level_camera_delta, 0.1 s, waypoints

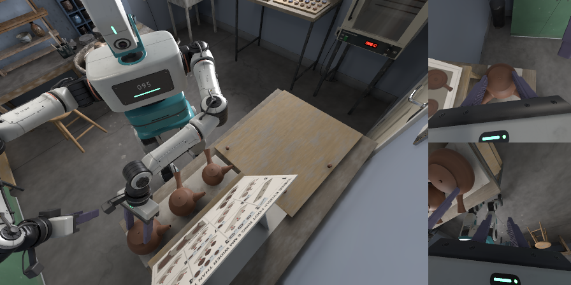R -487 640 147, -3 90 43, -100 1 -8, 45. L -317 688 97, -27 86 -43, -85 0 53, 70. Base. Camera 836, -7 84 54, 100 9 0

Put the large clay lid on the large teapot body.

R500500500500500500500 L500500500501500500512 B500500500
